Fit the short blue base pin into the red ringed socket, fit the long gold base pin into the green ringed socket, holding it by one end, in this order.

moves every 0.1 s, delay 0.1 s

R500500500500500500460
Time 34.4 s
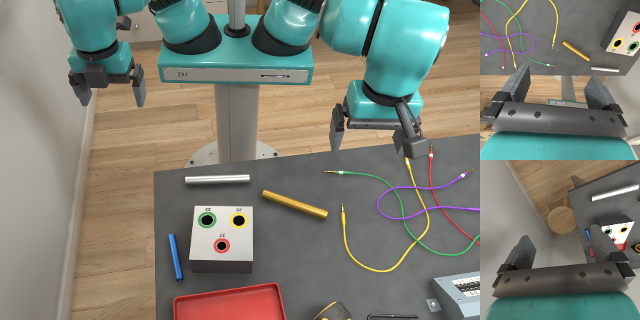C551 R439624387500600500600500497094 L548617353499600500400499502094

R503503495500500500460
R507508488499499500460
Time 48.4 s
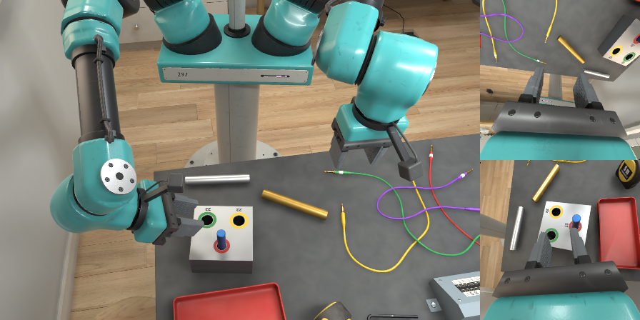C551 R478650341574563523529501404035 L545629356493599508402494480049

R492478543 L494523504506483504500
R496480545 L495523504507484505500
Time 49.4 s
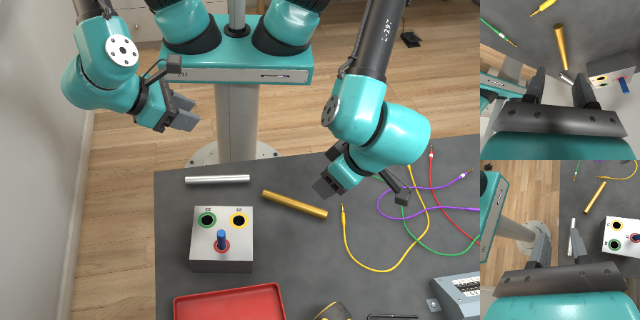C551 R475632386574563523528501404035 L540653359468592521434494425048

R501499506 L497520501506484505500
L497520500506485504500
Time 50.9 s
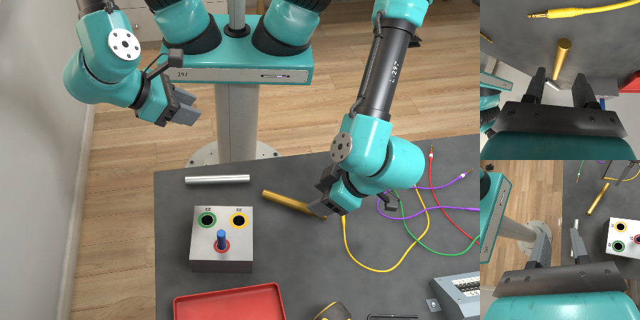C551 R475632389574563523529501404035 L538668360454587519462500408048

L500521502
L500522501
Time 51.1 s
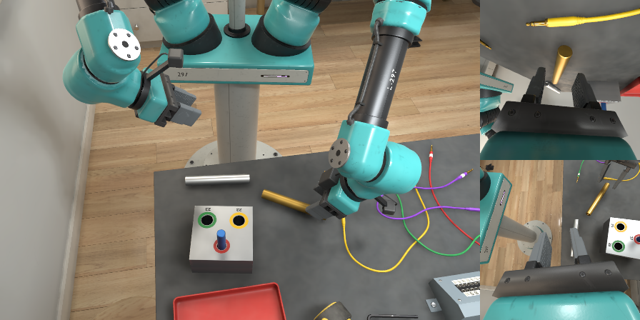C551 R475632389574563523529501404035 L538673361454586520461500408048

L500517500
L500512500
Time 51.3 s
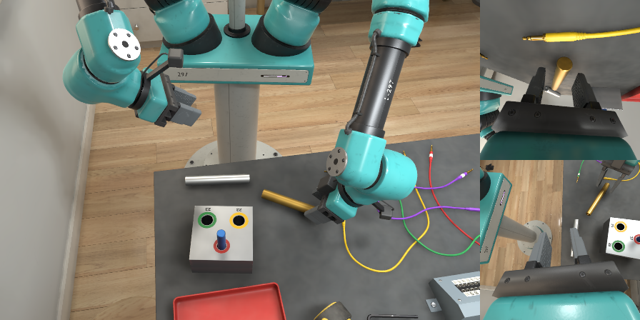C551 R475632389574563523529501404035 L538677361454586520461501408048

L500506500
hold
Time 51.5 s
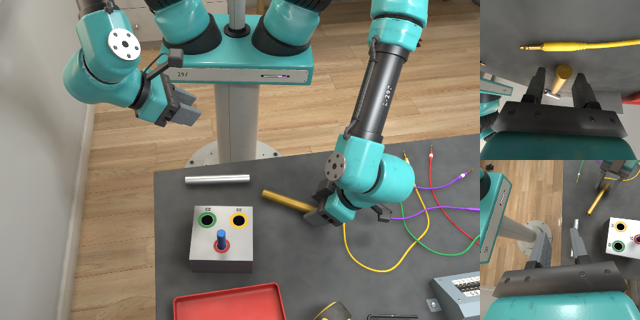C551 R475632389574563523529501404035 L538680361454586520461501408048

hold
L500500500500500500460
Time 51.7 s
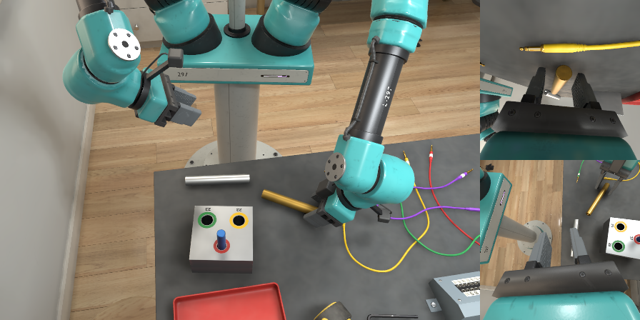C551 R475632389574563523529501404035 L538680361454586520461501408048

L500500500500500500460
L500500500500500500460
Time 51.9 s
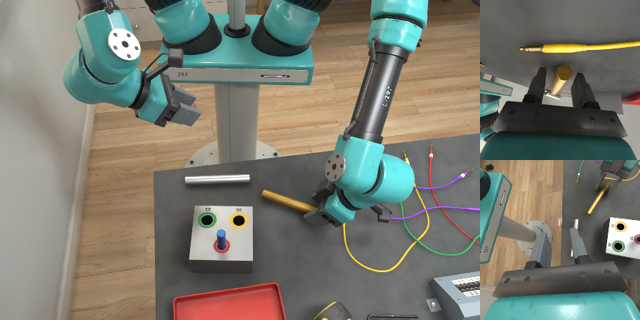C551 R475632389574563523529501404035 L538680361454586520461501408041

L500500500500500500464
hold
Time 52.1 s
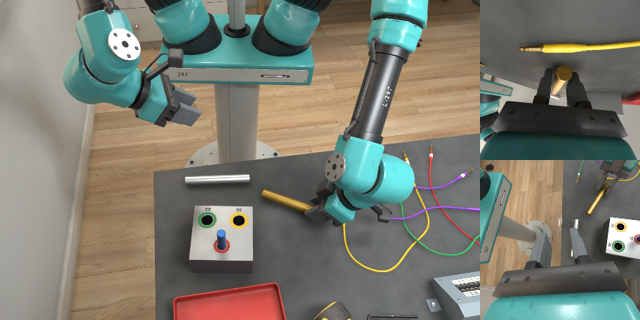C551 R475632389574563523529501404035 L538680361454586520461501408023

hold
hold
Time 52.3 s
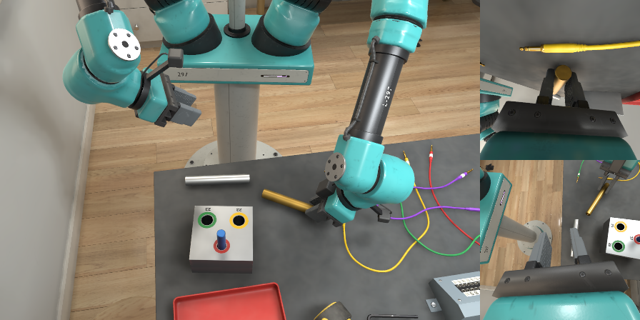C551 R475632389574563523529501404035 L538680361454586520461501408021

hold
L499491498499500500500
L498481497497502500500
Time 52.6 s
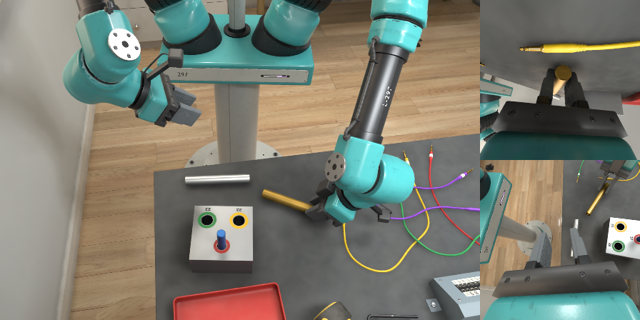C551 R475632389574563523529501404035 L538679361454586520461500408021

L495475493493506500500
L492475489490510500500
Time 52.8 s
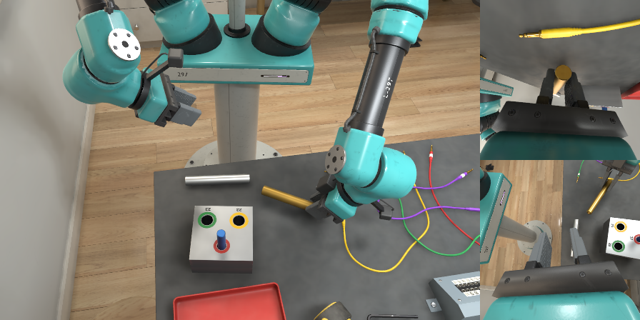C551 R475632389574563523529501404035 L537674360454587518459497409021

L491477487487512500500
L490480487486512500500
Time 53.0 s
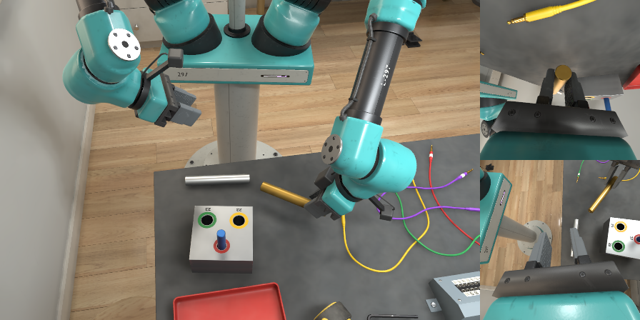C551 R475632389574563523529501404035 L535669357456589514451489413021

L490482488487511500500
L489483489488511500500
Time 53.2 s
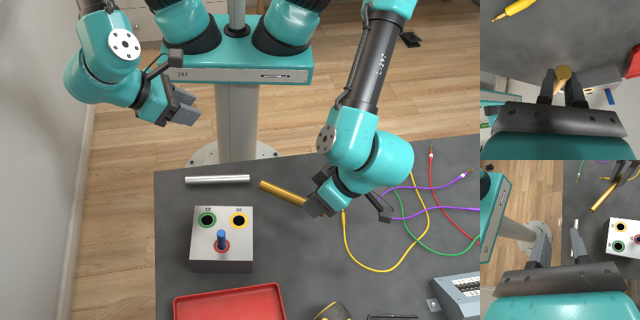C551 R475632389574563523529501404035 L533665354457590508444481420021

L491487492490509500500
L494491495493506500500
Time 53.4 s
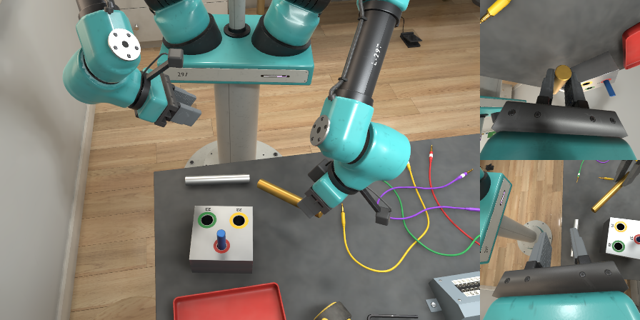C551 R475632389574563523529501404035 L531662352458591504437474427021

L497495497
hold
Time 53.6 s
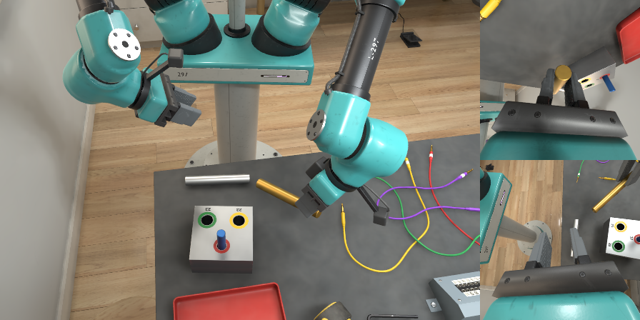C551 R475632389574563523529501404035 L530660351458591501435471430021

L500500500500500500500
hold
L500498500
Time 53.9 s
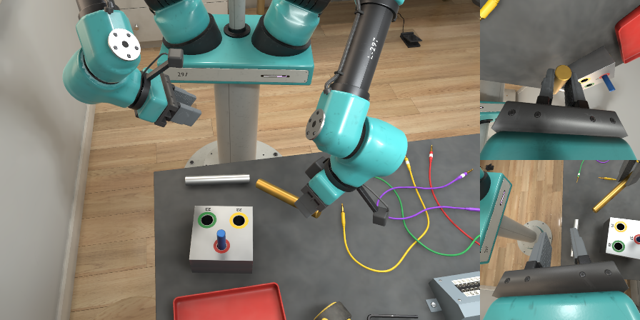C551 R475632389574563523529501404035 L530660351459591501434471430021

L499493499499502500500
L496488497496504500500
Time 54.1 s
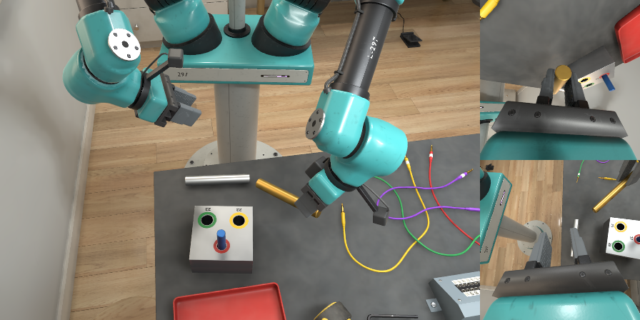C551 R475632389574563523529501404035 L529659351459591501434471431021

L492485494492507500500
L489484493489510500500
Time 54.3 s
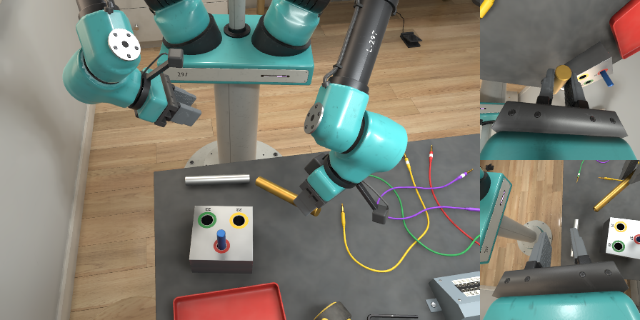C551 R475632389574563523529501404035 L528656350459591499431468435021

L488484493488511500500
L487484493487512500500
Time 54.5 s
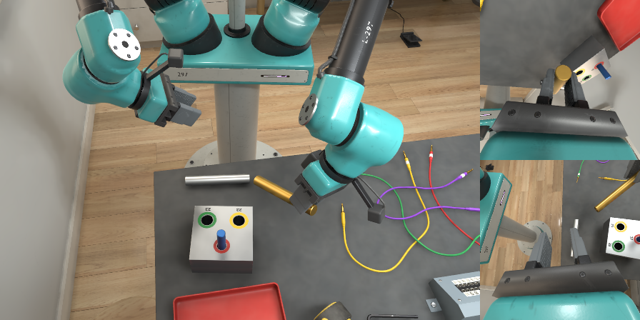C551 R475632389574563523529501404035 L526653348459591494426463444021

L486485494486512500500
L485485494486512499500
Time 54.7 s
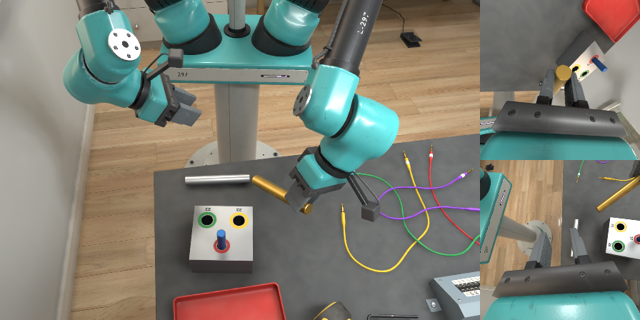C551 R475632389574563523529501404035 L523650347458590488421458455021

L485485494487512499500
L485486495487512500500
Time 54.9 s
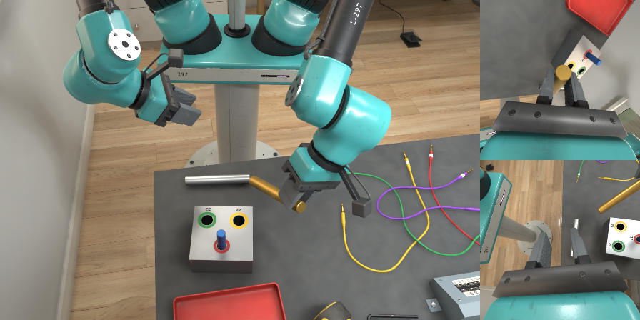C551 R475632389574563523529501404035 L519646345458589483417454467021

L484486496487512500500
L483487497487512500500
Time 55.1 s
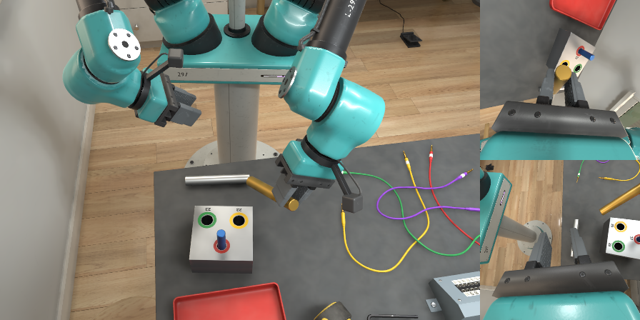C551 R475632389574563523529501404035 L516643344456587477415452480021

L482487497486512500500
L483487497486512499500
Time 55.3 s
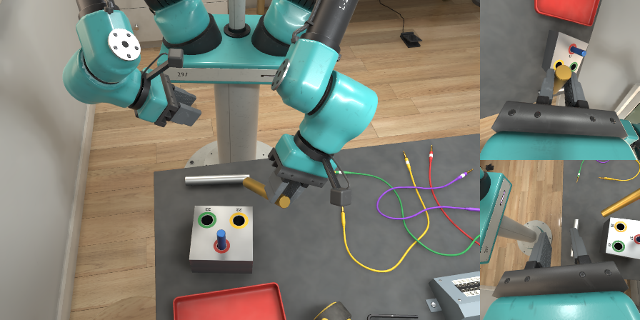C551 R475632389574563523529501404035 L512641344454585473413451493021

L483488498487512499500
L482489499487513500500
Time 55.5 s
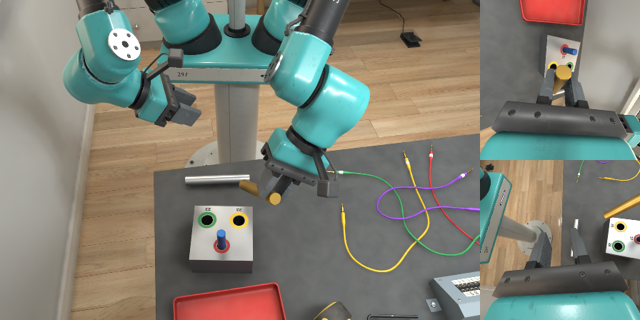C551 R475632389574563523529501404035 L508638343452582468413452506021

L482490499487513500500
L482491499487512500500
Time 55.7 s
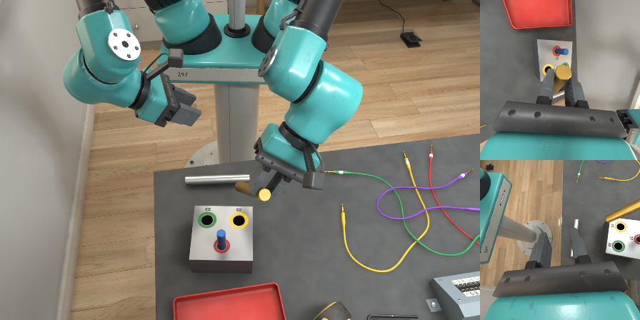C551 R475632389574563523529501404035 L504636343449578465414453520021

L482492501486512500500
L483492502486512499500
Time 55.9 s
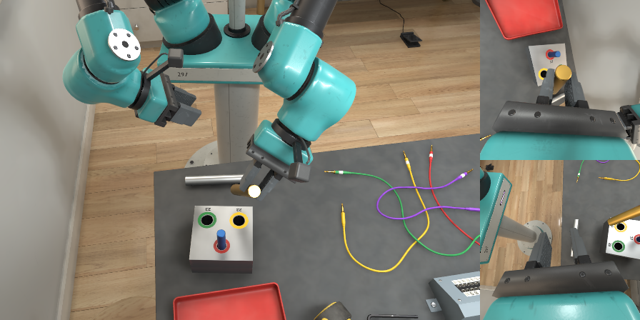C551 R475632389574563523529501404035 L500634343446575462416456532021

L483492502487512499500
L483494502487513500500
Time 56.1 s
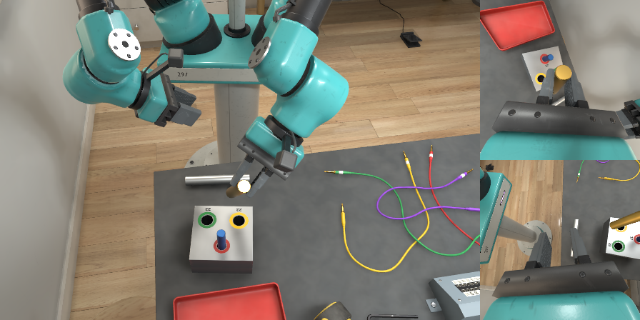C551 R475632389574563523529501404035 L497632343443571459419461544021

L485496502487513500500
L485496503486512500500
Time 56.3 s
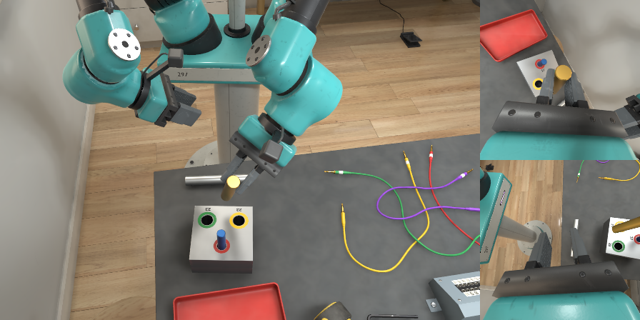C551 R475632389574563523529501404035 L493631343439567457424466556021

L486497505486512499500
L487498505487513499500
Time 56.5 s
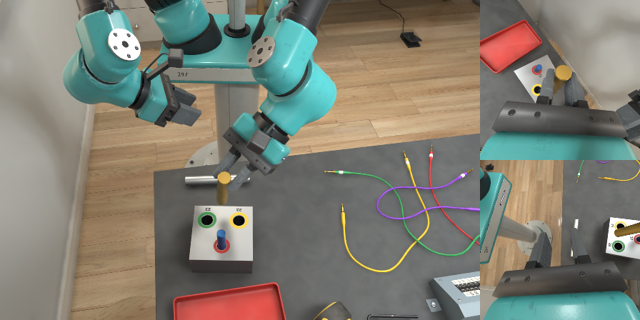C551 R475632389574563523529501404035 L489630344436562456429473565021

L488499506487513500500
L489500506486513500500
